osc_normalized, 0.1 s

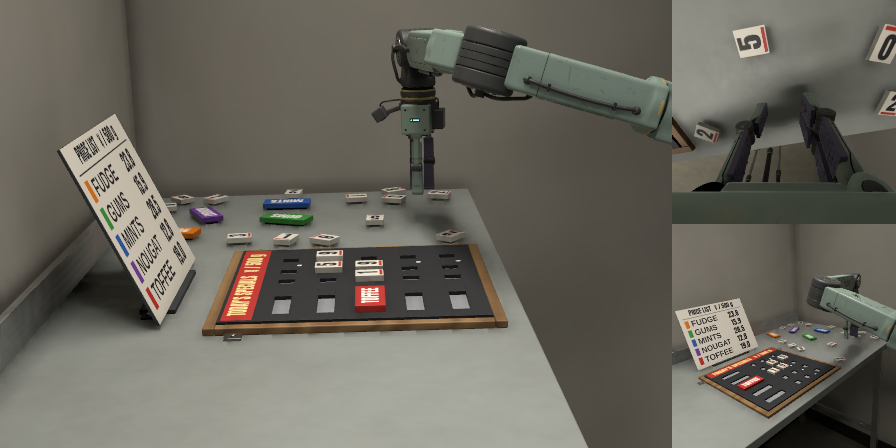R 636 -398 74, 0 1 -100, -27 -96 0, 42. Base. Camera 860 1618 485, -3 -97 -23, -100 4 -4

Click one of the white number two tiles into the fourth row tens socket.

[-0.051, -0.159, -0.005, -0.002, 0.001, -0.025, 0.30, 0.000, 0.000, 0.000]
